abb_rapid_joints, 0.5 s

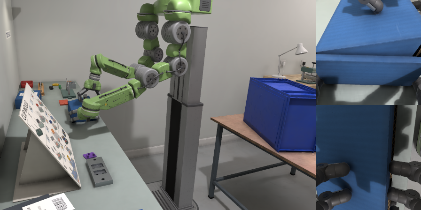R joints -23 -24 64 71 37 -122 -117, 480 -56 70, 24 0 -97, -97 -1 -24, 43, tips 18 -28 130, 18 30 131, -18 30 131, -18 -29 130. L joints 7 -4 64 13 95 -106 16, 515 32 32, 1 -88 -47, -100 -1 0, 126, tips 19 73 146, 18 -72 146, -18 -71 148, -18 71 148. Torso joints 828. Base. Camera 683 1350 505, -40 -87 -29, -92 40 5
T_ROB_R: MoveAbsJ [-22.7,-23.7,64.1,71.3,36.6,-122.0,-117.4], vmax, fine, tool0;
T_ROB_R: g_MoveTo 42.7;
T_ROB_R: Set_thumb [18.3,-28.3,129.6];
T_ROB_R: Set_index [18.4,30.4,131.4];
T_ROB_R: Set_middle [-18.4,30.2,131.2];
T_ROB_R: Set_ring [-18.4,-29.3,129.8];
T_ROB_L: MoveAbsJ [7.4,-3.6,64.1,12.6,95.1,-106.5,15.7], vmax, fine, tool0;
T_ROB_L: g_MoveTo 126.1;
T_ROB_L: Set_thumb [18.6,73.2,146.3];
T_ROB_L: Set_index [18.4,-72.2,146.4];
T_ROB_L: Set_middle [-18.4,-70.6,147.6];
T_ROB_L: Set_ring [-18.4,71.0,147.6];
Set_torso [827.6];
Set_base [0.0,0.0,0.0];

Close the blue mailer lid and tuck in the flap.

T_ROB_R: MoveAbsJ [-21.9,-22.4,65.2,67.5,40.5,-125.6,-115.9], vmax, fine, tool0;
T_ROB_R: g_MoveTo 43.7;
T_ROB_R: Set_thumb [18.3,-28.3,130.6];
T_ROB_R: Set_index [18.4,31.0,131.0];
T_ROB_R: Set_middle [-18.4,31.2,131.2];
T_ROB_R: Set_ring [-18.4,-28.1,129.7];
T_ROB_L: MoveAbsJ [7.3,-3.6,64.1,12.6,95.0,-106.5,15.9], vmax, fine, tool0;
T_ROB_L: g_MoveTo 117.3;
T_ROB_L: Set_thumb [18.6,72.4,146.7];
T_ROB_L: Set_index [18.4,-70.6,147.4];
T_ROB_L: Set_middle [-18.4,-68.1,148.6];
T_ROB_L: Set_ring [-18.4,69.1,148.6];
Set_base [-0.1,0.0,0.0];
